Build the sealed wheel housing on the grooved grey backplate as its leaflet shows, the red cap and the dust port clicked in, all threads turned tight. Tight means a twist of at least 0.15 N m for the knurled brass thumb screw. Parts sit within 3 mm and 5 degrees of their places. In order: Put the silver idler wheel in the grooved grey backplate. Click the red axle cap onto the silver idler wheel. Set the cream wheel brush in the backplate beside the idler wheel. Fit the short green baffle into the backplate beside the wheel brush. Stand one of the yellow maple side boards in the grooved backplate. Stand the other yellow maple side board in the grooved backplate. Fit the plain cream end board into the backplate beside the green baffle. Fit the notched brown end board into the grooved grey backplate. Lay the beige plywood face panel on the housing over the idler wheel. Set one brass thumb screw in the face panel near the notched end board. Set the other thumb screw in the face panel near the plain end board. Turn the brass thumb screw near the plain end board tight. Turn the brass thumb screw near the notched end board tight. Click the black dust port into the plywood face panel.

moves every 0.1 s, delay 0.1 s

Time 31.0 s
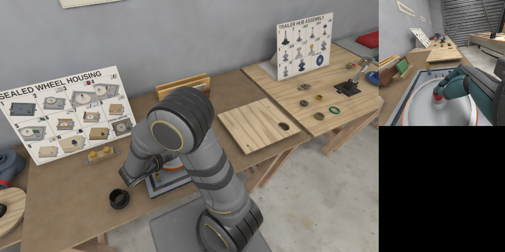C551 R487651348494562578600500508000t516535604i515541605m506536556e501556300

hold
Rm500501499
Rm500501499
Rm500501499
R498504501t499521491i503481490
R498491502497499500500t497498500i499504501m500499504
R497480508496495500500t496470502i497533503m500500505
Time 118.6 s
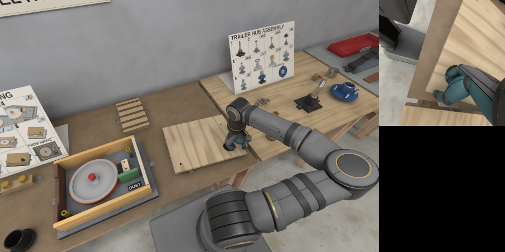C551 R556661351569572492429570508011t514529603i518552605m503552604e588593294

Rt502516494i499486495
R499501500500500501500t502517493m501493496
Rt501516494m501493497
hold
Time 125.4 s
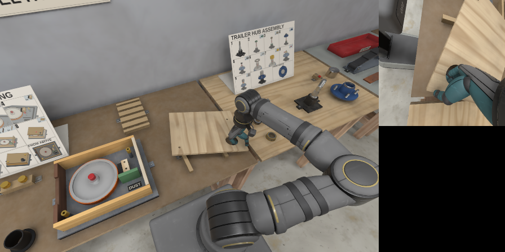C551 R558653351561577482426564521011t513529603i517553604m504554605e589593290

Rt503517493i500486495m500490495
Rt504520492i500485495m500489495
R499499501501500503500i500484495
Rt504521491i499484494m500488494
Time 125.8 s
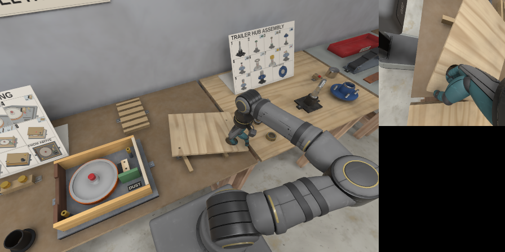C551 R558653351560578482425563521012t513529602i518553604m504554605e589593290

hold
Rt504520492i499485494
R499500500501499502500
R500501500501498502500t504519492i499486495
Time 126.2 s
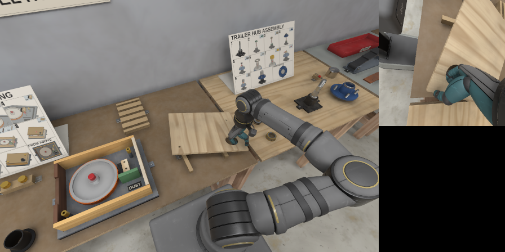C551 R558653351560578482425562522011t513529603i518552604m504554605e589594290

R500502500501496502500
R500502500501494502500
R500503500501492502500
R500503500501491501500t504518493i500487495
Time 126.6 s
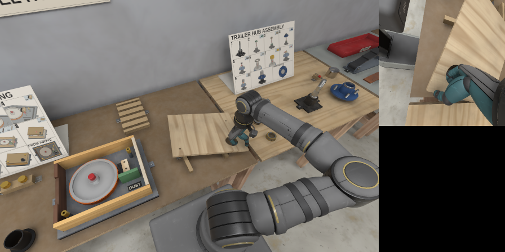C551 R558654351561578485424562518011t513529602i517553604m504554605e589594289

R500504500501491501500
R500503500501491501500
R500503500501491502500
R500503500501493502500t505519492i499486495
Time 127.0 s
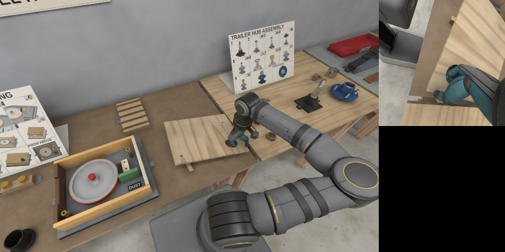C551 R558655351562578491423563511011t513529603i518553604m504554605e590594289

R500503500501495502500
R499504500500496501500
R499506501500497500500
R499508501500498498500e499502505
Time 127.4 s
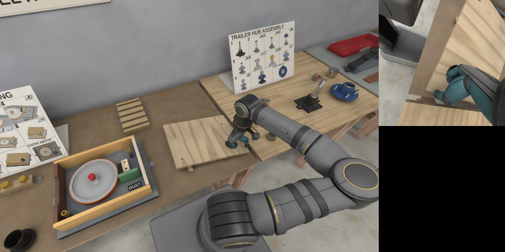C551 R558657351563577495423563506011t513529602i517553604m504554605e590595289

R499510501500498497500e499503506
R499511500500499496500e498503508
R498510500500499496500e497501509
R498510500500499496500e497499508
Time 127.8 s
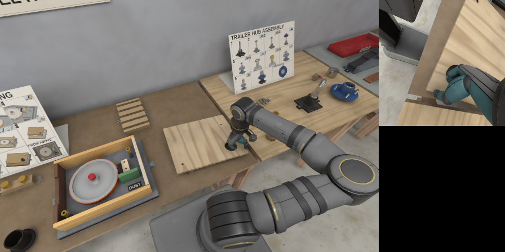C551 R558660351567574496426567505011t514529602i517553604m504553604e589595291

R498508500501499496500t502519493i500485495e496500509
R499506500500500497500e498501506
R499503500500500498500e498501505
Rt501517494i500487496e499500502
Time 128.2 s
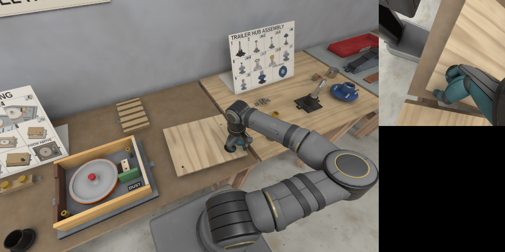C551 R558663351571570496430571504010t515530603i517552604m504552604e588594294

Rt500515494i500489496m500492495
Rt500513495i499490497m500492496
Rt499511496i499492497m500493496
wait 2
R500500500500500499500t500506498i500496499m500497498
Rt501500500i500499500m500499500
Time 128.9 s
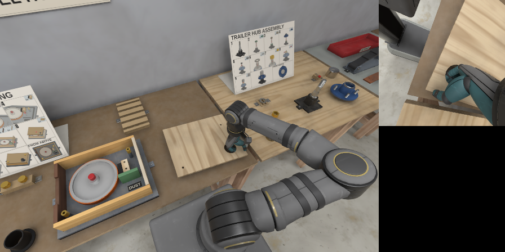C551 R558663351572570496430572504010t515529603i517552604m504552604e588594294

Rt500499500i500501500m500501500
Rt500498500i500501500m500501500
Rt500498500i500501500m500502500
Rt500497500i500502500m500502499
Rt499492501i500507500m500507500
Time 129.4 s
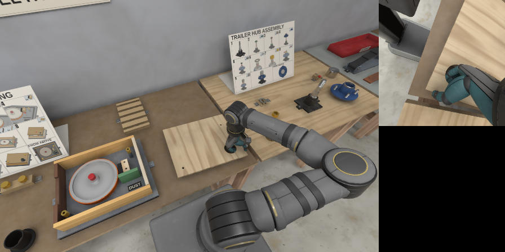C551 R558663351572569496431573504015t515527603i517555605m504554605e588594295

Rt498492501i500509500m500509500
Rt498493501i500508501m500507501
Ri500502501m500502501
R499500501500501500500i500498500
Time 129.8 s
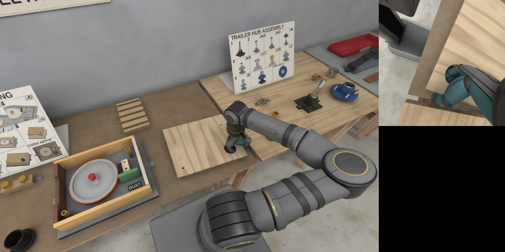C551 R558663351572569496431572504032t513519604i517564605m504563605e588594294

R498500501500503500500
R497500501500506499500t500499500
R496501500500509499500
R495501500500510499500
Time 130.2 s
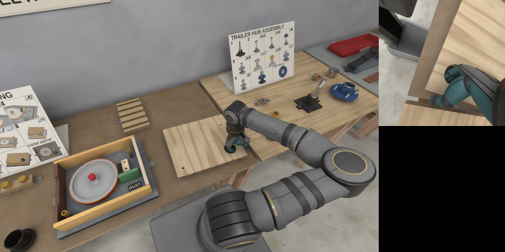C551 R558663351572569493432573507033t513517604i517562605m504563605e588594295

R495501500500510499500e499503506
R497500500500508500500
R498500500
hold
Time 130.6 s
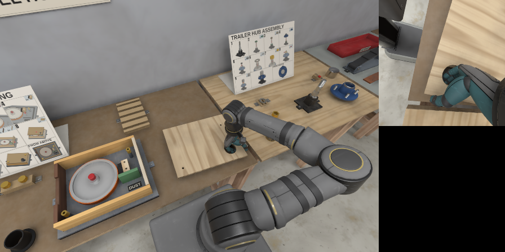C551 R557663351572568486433573514033t513517604i517562605m504562605e587594297

hold
hold
Rm499500500
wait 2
Rt500505500i500495500m500495500
Ri500490500
Ri500495500m500495500
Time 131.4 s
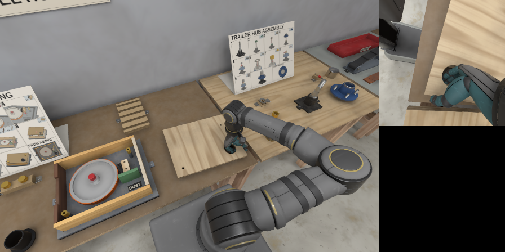C551 R556663351571568485433573514031t513518604i517561605m503561605e588595297

Rt500504500i500495500m500495500
Rt500504500m500495500
Rt500504500
Rt500504499i500497499m500499499
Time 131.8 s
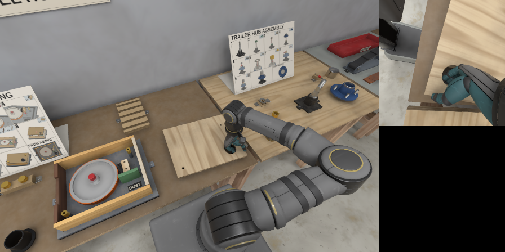C551 R556663351571568485433573514019t513523604i517554605m503554606e588595297

Rt501514495i500490496m501496497
Rt502523490i499484493m501492496
Rt503523489i499483493m500492496
Rt503524488i499481492m500490496
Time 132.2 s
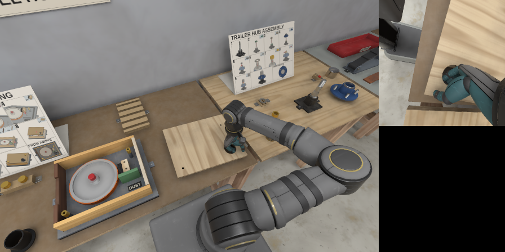C551 R557664351571568485433573514010t513530603i517552604m504552604e588595297

Rt504524488
Rt504523489i502479491m501489496
Rt505519491i504482493m501490496
R500497501500500503500t504515494i503485495m500493497
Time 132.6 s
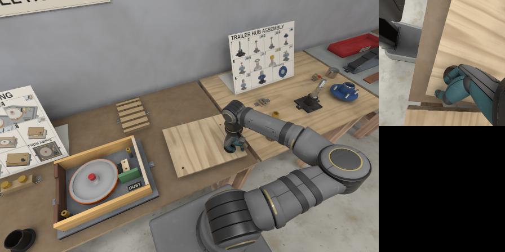C551 R557664351572568485434574514008t512531602i514552604m503552605e587595297

R500494500501500507500t501509497i500490497m500495498
R500488500502500510500t500505499i498493498m500497499
R501481500502500512500t499501500i499495499m500498499
R501476500502500510500t500499501i499495499
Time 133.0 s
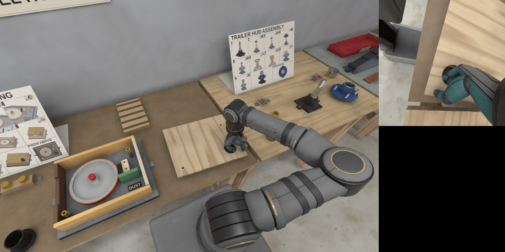C551 R556662351569571485430570515009t513530603i518552605m504552605e588595295

R501473500502500509500t500498501i500496499m500497499
R500477500
R500483500501500504500t501499500m500496498
Ri500495498
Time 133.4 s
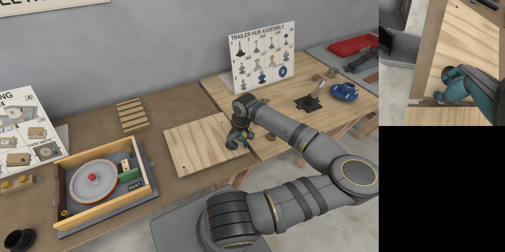C551 R557655351562577487424563516015t512527604i518555606m503555607e589594290

Rt502501500
R499498501t502506499i499493498m500493497
R499499501t503512497i499489497m500491496
Rt504520493i499485494m501488494
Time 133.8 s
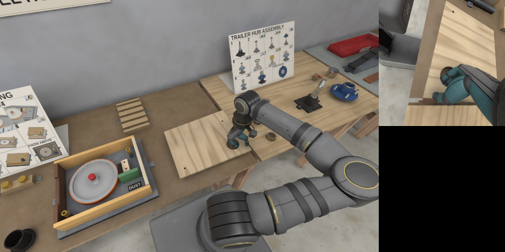C551 R557653351561578487424562516017t512525604i518554605m503556607e589593289

Rm501489494
Rt502516494i499485495m501490495
Rt503513495i500493498
Rt502509497i500492498m500491496
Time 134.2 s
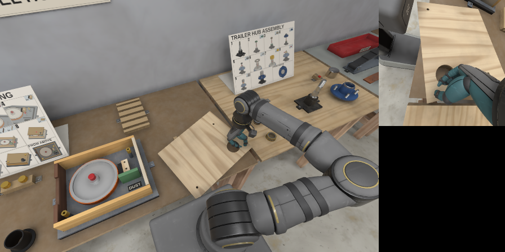C551 R557653351561578487424563516009t512531602i517549604m504556607e589593290

Rt502508497i500493497
Rt502507498i500494498
R499502501500500500500t502504499i500496499m500492497e501505501
R499506501500500499500
R499511501499500497500
R499514500499500496500t502503499i500497499m499493496
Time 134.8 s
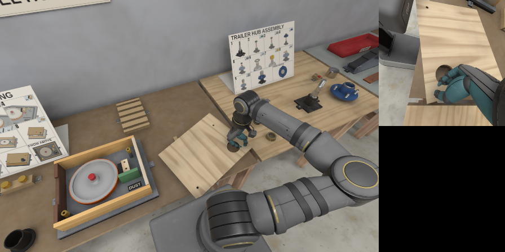C551 R556654351562578487424563516010t512531603i518549604m504556607e589594290

R499515500499500495500t502502500i500499500m499493497
R499515500499500495500t501501500m499494497
R499514501499500494500t500499501
R499513501499500494500t500497501i500500499m500495498
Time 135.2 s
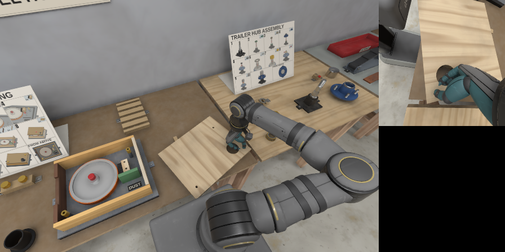C551 R556658351565575486427566515008t513532602i517549605m504556607e589594292

R499512501499500493500t500495502i500503501m500496498
R499511501499501493500i501502501m500495497
R499508500499501494500m500493496
R500500501500500500500m500492495
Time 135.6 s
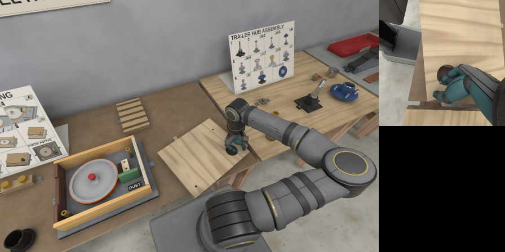C551 R556662351569571486431571514016t513527604i517553605m504558608e588594295

R500499500m499492495
Ri501500500m499492495
Rm499491495
Rm500494496
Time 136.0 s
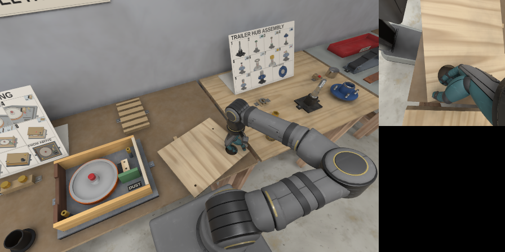C551 R556662351568572487430570515015t513526605i518554606m503553605e588594295

Rt500499500
Rt500493500i500506500m500502498
Rt500488499i500510499m500506498
Rm501507498
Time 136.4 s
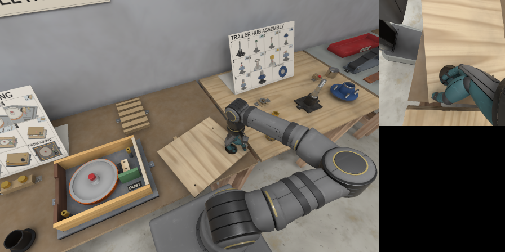C551 R556662351569571486430570514021t513522605i518557606m503555604e588594295

Rt500496500i499504500m501506500
Rm501504500
Rm501502501
R500499501500498500500t500501500i500499500
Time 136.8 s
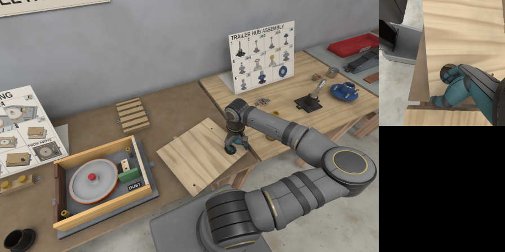C551 R556662351569571486431571514035t513516604i517563605m504563603e588593295

R501500500500496499500m500500501
R503501500499492499500m500499501
R505502499499488498500
R506502499499485498500m499498501
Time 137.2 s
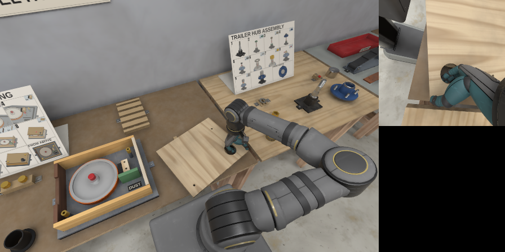C551 R557662351570570489431571511034t513516604i518562605m504563605e588593295

R506502499499483497500e502501495
R506502499500485497500
R505502499500487498500
hold
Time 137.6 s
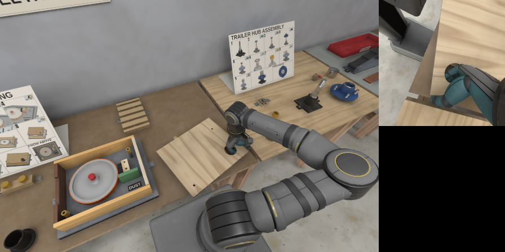C551 R559663351573568501432573499033t513516604i518563605m503562605e588593294

R501501500500495499500
R500500500
hold
hold
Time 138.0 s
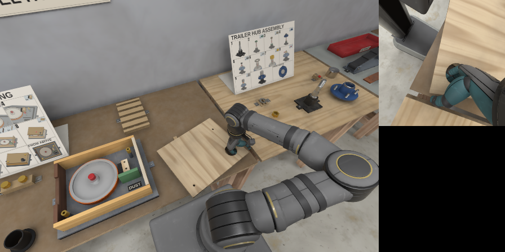C551 R560663351574568505433574495033t513516604i518562605m503562605e588593293

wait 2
R499500499500502500500
R498500498
R498500498500502500500
hold
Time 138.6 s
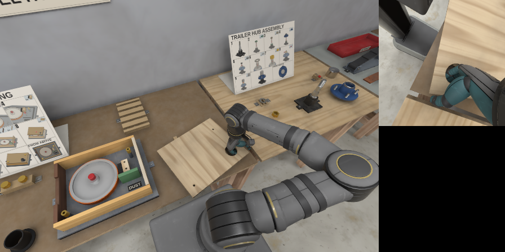C551 R559663350574567504433574496033t513516604i518562605m503562605e588593293

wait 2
Rt500503500i500497500m500497500
Rt500505500i500495500m500494500
Ri500495500
Rt500504500i500501500m500494500
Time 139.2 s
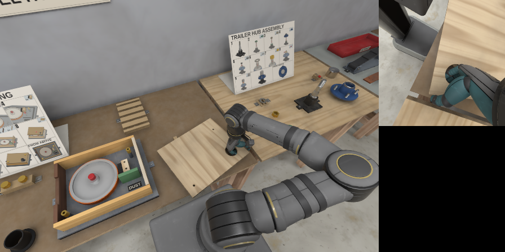C551 R559663350574567504433574496029t513518604i518560605m503559606e588593292

Rt500504500
Rt500504500
Rt500501500i500499500
Rt501510497i500491498m501495498
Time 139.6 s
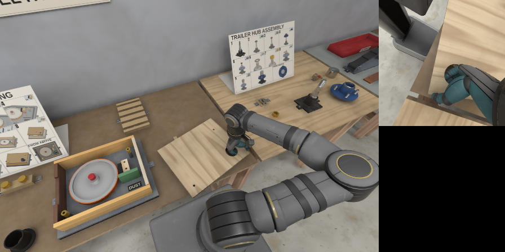C551 R559663350574567504433574496022t513524605i518561605m503555606e588593292

Rt503525489i500481494m501490495
Rt505536479i499474489m501485492
Ri499478490m500486493
Rt504530482i498477490m500484492
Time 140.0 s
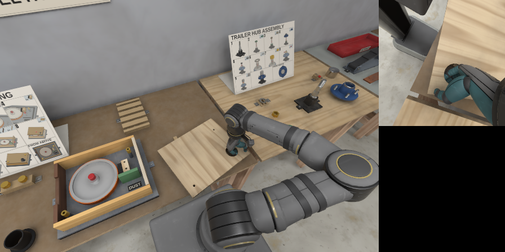C551 R559663350574567504433574497007t514533601i520553604m504552605e588593292

Rt503528484i497478491m500484493
Rt504522488i499481492m501485493
Rt504517492i500485494m501489495
Rt503511496i500490497m500492497
Rt502505499i501494499m500494498
Rt501501500i500497499m500495498
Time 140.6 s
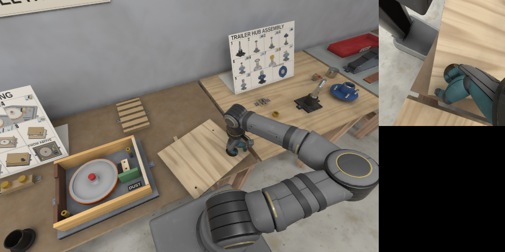C551 R559663350574567504433575496007t513533602i517553604m504552606e588593293

R500499501499501502500t501498501i500498499m500496498
R500496501499501505500t500497501i500500499m500497498
R501491501499500509500t500499501i500499500m500496498
R501484500500500511500t501506498i500495498m500494497
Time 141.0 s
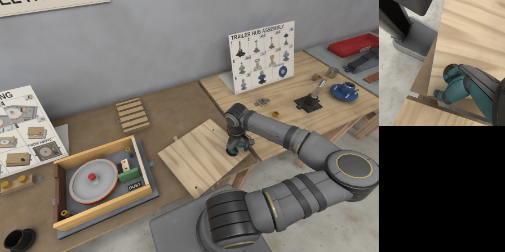C551 R559663350573569503432573496011t513530603i518554604m504552605e588593292

R501478500500500511500t502514495i499489497m500492496
R501475500500500509500t502515494i499488496m500491496e504503485
R500474500499500508500t502516494i500486496m500489495
R500480500i500485495
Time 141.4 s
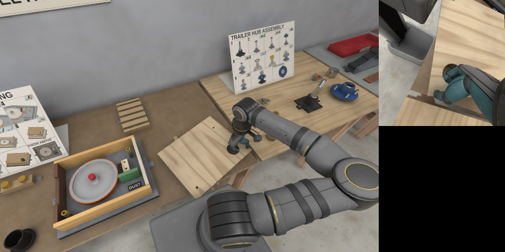C551 R559657350566575503425566496012t513530603i517556605m503554606e590593288

R499486501
R499493501500500503500t503515494i500487496
Rt503514495i500488496
Rt503513495i500489496m501490495
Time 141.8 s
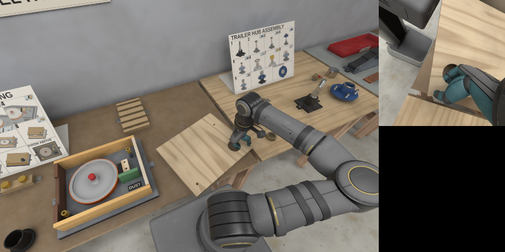C551 R559653350564577503423564496012t513530603i517555605m503553606e590593287

Rt502512496m501490496
Rt502511496i500490497m500491496
Rt502512496i500489497m500490496
Ri500489496m500490495
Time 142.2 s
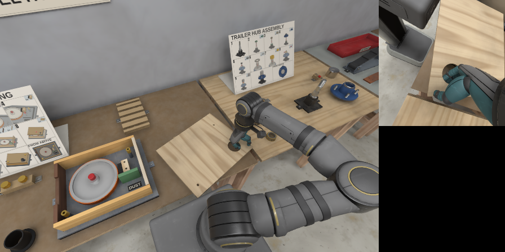C551 R559653350564577503423564496013t513529603i517555605m504554606e590593286

Rt503513495i500488496
hold
hold
R498492500t503515494i500487495m500489495
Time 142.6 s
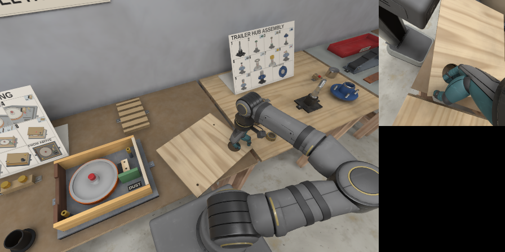C551 R559653350564577503423564496013t513529603i517555605m504554606e590593286

R495484499499501502500t503517494i500486495m500488495
R488475496499503502500t503518493i500485494
R480471493499504502500
R468471487500505503500i499486495
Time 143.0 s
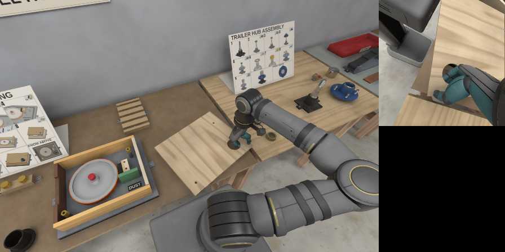C551 R558648349564577502423564497012t513529603i518555605m504553606e589591286

R456473483500505503500t503517494i499487496e495489507
R445477478499505503500e493488513
R436482475499506503500t503516494i500487496m500489495e490487520
R431487473499506503500t503514495i500488496m500490495e486485525
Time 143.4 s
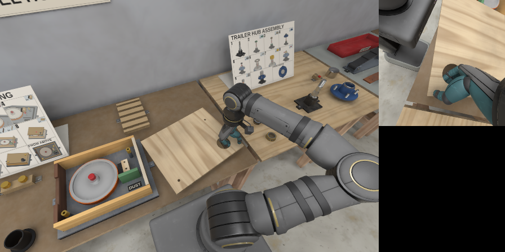C551 R544640344563578498422563501012t513529603i517555605m504553606e587587288

R428491471499506503500t503512496i500489497e482483530
R428494471499506503500t502511497i500490497m500491496e477482534
R427496471499506503500t502510497e472480537
R427497471500506503500i500491497e466479538
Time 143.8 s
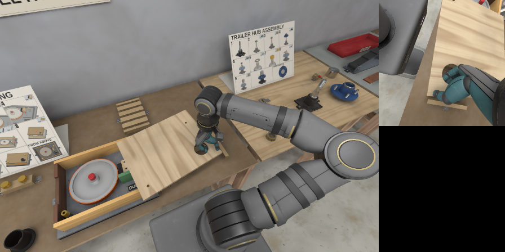C551 R523637335563578494422563506013t514529603i518555605m504553606e582581297

R426497471500506503500t502510497
R427496471500506503500
R427497471499506504500
R428498471499505504500t502511496i500490496
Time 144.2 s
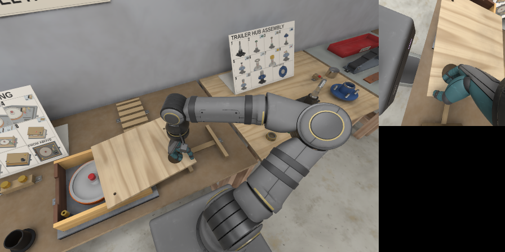C551 R501636326562578490423563510013t514529603i518556605m504554606e569573310

R429500472500505504500i500489496m499490495
R434502474500505504500t502513496e442484519
R440504477500506504500t503517494i499486495m500488494e446489515
R449508481500505504500t503520492i499484494m501487494
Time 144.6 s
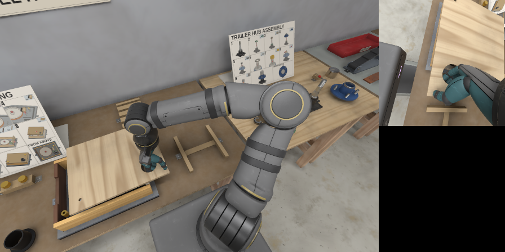C551 R480637317561578487423563514013t514529603i518555605m503553606e550566317

R459511485500505504500
R471513489t503519493
R481513494t503518493i500485495m500488494
R490510497
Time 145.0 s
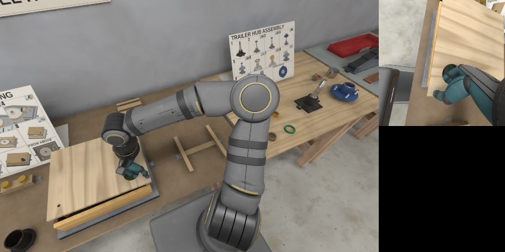C551 R467640312560579483423562517012t513529603i517555605m504553606e536564321

R495505500501501503500t503515494i500487495m500489494
Rt502514495i500488496m500490495
Rt502512496i500489496
R500499500
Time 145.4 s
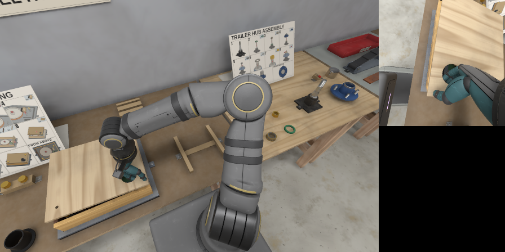C551 R465643311559579483423561518013t513529603i517555605m504554606e533564321

R500499500500500503500
Rt502513496
Rt502515495i500487496m500489495
R500499501501500503500
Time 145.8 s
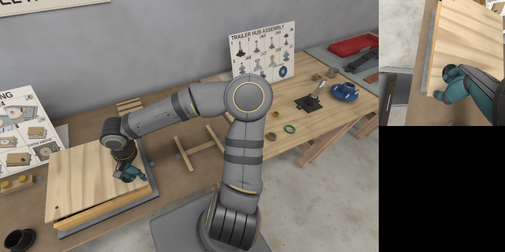C551 R465643311558579483423561518013t513529603i517555605m504554606e533564321

hold
hold
Rt503514495i499488496
hold
